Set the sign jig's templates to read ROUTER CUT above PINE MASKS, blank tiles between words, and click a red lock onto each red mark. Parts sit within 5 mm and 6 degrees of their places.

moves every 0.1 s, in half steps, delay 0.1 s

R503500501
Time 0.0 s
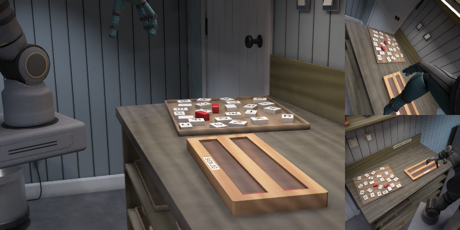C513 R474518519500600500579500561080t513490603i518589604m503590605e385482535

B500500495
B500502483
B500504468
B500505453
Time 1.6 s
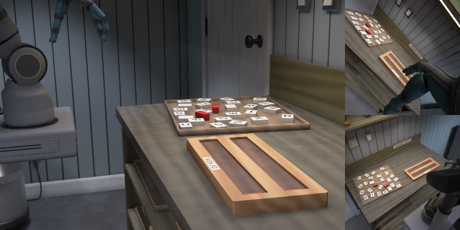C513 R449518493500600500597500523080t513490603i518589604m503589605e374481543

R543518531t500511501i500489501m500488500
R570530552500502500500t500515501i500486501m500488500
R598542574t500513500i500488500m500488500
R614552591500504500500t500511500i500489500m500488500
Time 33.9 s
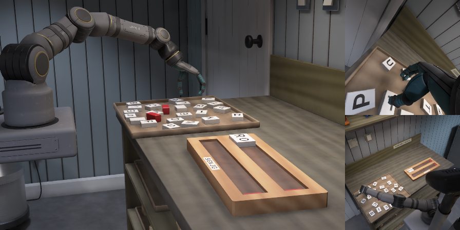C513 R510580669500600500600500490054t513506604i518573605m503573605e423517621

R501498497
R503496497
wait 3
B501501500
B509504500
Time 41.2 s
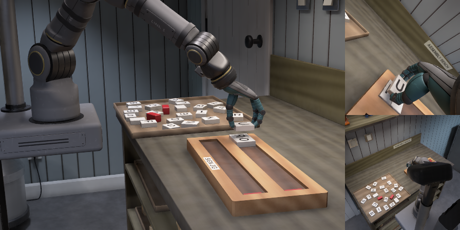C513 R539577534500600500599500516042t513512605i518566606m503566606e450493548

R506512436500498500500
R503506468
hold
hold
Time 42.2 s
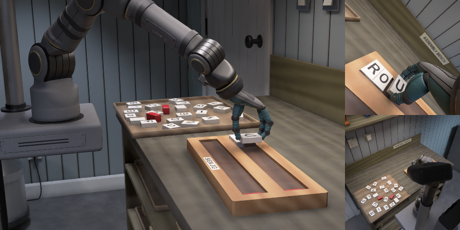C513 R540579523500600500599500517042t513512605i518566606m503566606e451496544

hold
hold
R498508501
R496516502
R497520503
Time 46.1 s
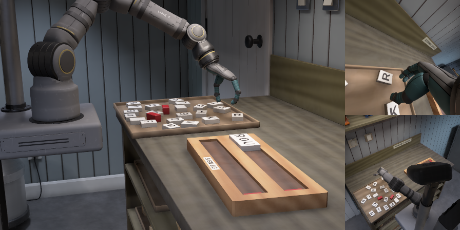C513 R535576619500600499580500439041t513512605i518566606m504566606e441499620

R491514658502538499500
R491518645500536500500
R492518616500528500500
R494514582501520502500
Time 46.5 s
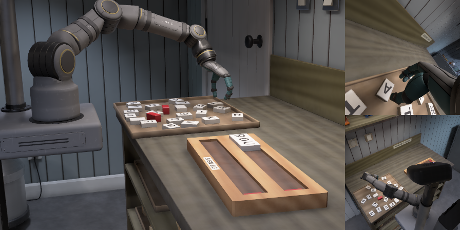C513 R534579645500600499564499423041t513512605i518566606m504566606e446516628

R497508547503512501500
hold
R501500506
hold
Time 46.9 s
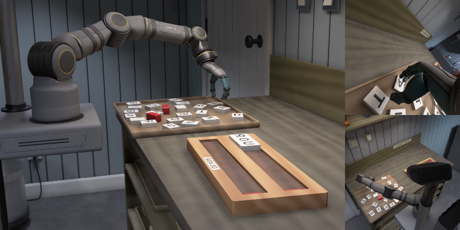C513 R533580651500600500560500420041t513512605i518566606m504566606e450522628

hold
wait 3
R500498496
R501498493
hold
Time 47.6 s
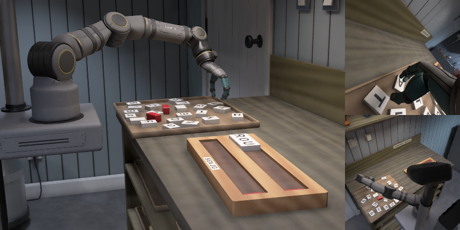C513 R533580651500600500560500420041t513512605i518566606m504566606e450521628

R501498497
hold
hold
B500501500
B500509500
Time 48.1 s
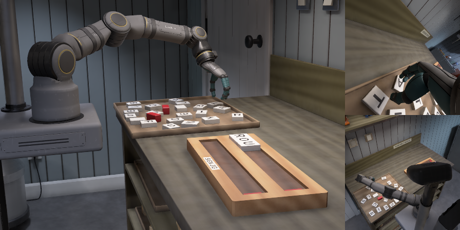C513 R533580651500600500560500420041t513512605i518566606m504566606e450521628

B500521500
B500528500
B500523500
B500511500
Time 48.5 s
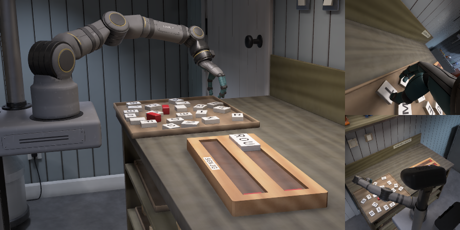C513 R531580661500600500560500420041t513512605i518566606m504566606e447521638

R503498492500500500500
R501498493
hold
hold
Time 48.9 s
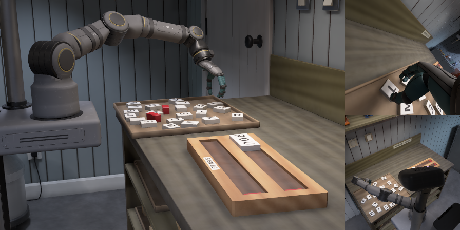C513 R531580660500600500560500420041t513512605i518566606m504566606e447521638

hold
hold
R502514499
R502528499
R502540499
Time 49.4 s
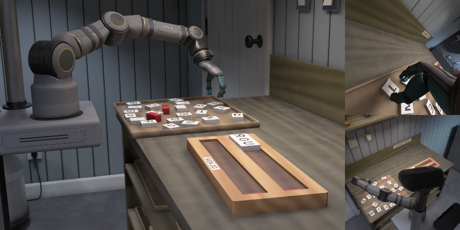C513 R531581660500600500560500420041t513512605i518566606m504566606e448523638

R500538500
R499532498
R499520498t500502500i500496500m500496500
R501512497t500505500i500494500m500494500
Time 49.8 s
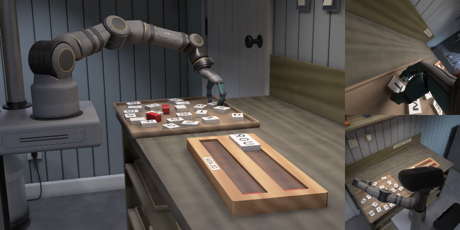C513 R531588661500600500560500420041t513512605i518566606m504566606e448525639

Ri500494500
R502502499t500505500i500493500m500494500
Rt500502500i500493500m500494500
Ri500497499m500499499
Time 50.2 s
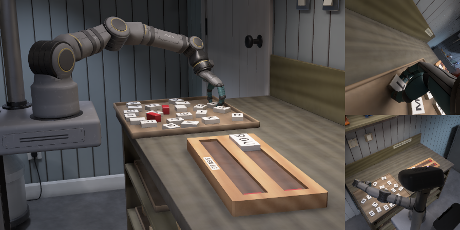C513 R531589661500600500560500420031t513516605i518559606m504560606e448526639

Rt500509498i500495498m500499498
Rt501515497i500493498m500498499
R501498497t501516496i499492498m500496499
R501488497i499490498m500495499
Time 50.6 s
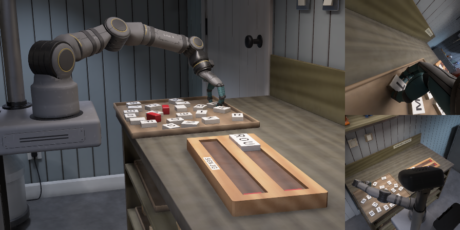C513 R531589661500600500560500420029t513517604i518559605m504560605e448526639

R501474497t501514497
R501460497
R499450494500496500500
R499446483500488500500
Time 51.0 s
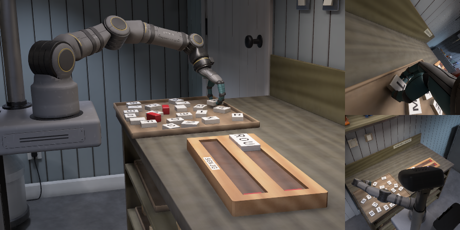C513 R531584661500600500560500420029t513518604i518559606m503559605e448523638

R499450470500476500500
R500462447500458500500
R498476428500442500500
R496488414500432500500
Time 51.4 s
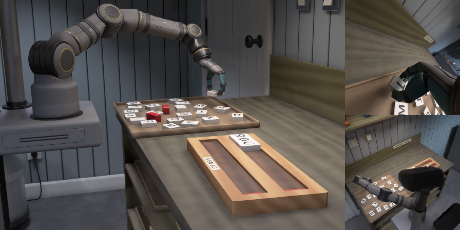C513 R531576655500600500573500432029t513518604i518559606m503559605e440508636

R495496408500428500500
R494500406501426502500
R493502404501424502500
R493502404501424502500
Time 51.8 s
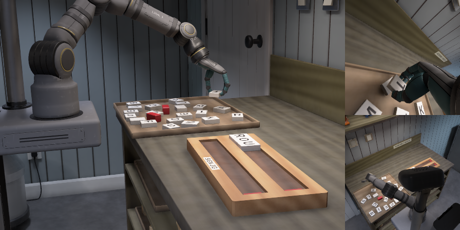C513 R530576639499600500595501470029t513518604i518559606m503559605e437492624

R495502408500424500500
R497498418499430498500
R499494426501438497500e528472369
R499494430500442500500e522486375
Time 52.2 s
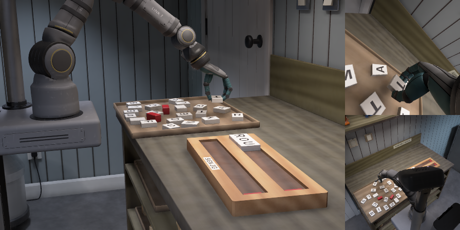C513 R529576623499600500599501514029t513518604i518559606m503559605e442483600

R500496428500442500500e519498379
R499498426500440500500e517508384
R499496421503434501500e516518387
R501496416503428501500
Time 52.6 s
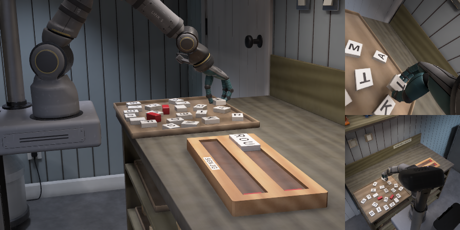C513 R529576611499600499588501548029t513518604i518559606m503559605e446484580

R500496410504424498500
R499498406502424499500
R496500405502424499500
R496502405500424500500
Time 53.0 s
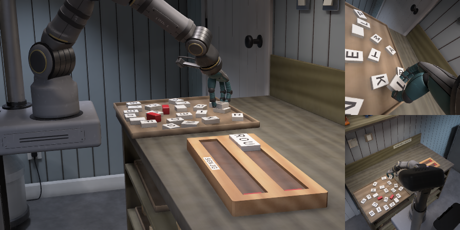C513 R529575595500600500558500582029t513518604i518559606m503559605e449490564

R496504405500424500500
R497508407500424500500
R497512411501428502500
R496516420499434503500
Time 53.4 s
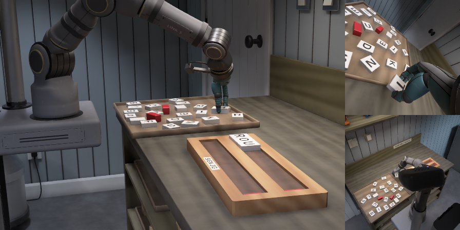C513 R528576579501600500515500599029t513518604i518559606m503559605e456502556

R496514438499448503500
R496512458498464501500
R498506477500480500500
R499504489
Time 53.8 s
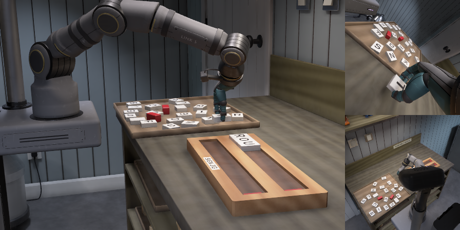C513 R527579568500600500485500599029t513518604i518559606m503559605e461510554

R501500497
hold
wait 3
R502500504
hold
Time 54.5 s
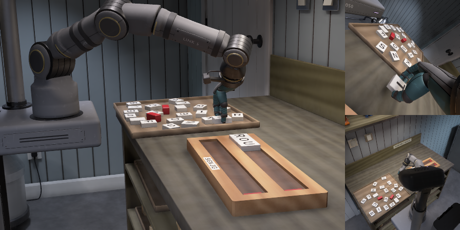C513 R527579567500600500483500599029t513518604i518559606m503559605e461511554

hold
hold
hold
B500495500
B500485500
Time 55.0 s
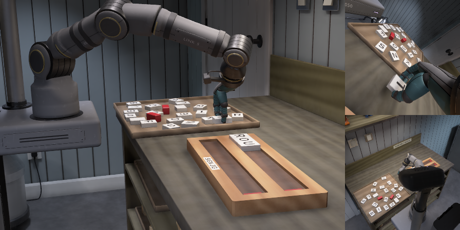C513 R528579568500600500483500599029t513518604i518559606m503559605e461511554

B500472499
B500459499
B500449499
B500442499
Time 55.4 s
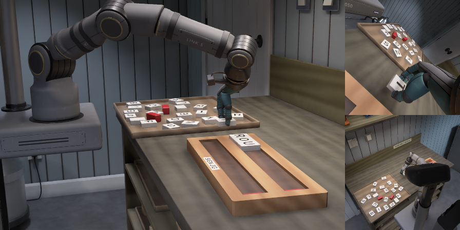C513 R531579554500600500483500599029t513518604i518559606m503559605e465511538

B500438498
R500498500 B499438498
B499441499
B500447499
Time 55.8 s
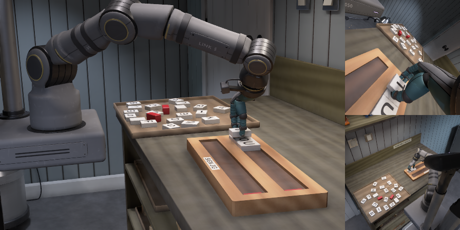C513 R537579527500600500484500599029t513518604i518559606m503559605e471511512

B500456499
B500467499
B500480499
hold
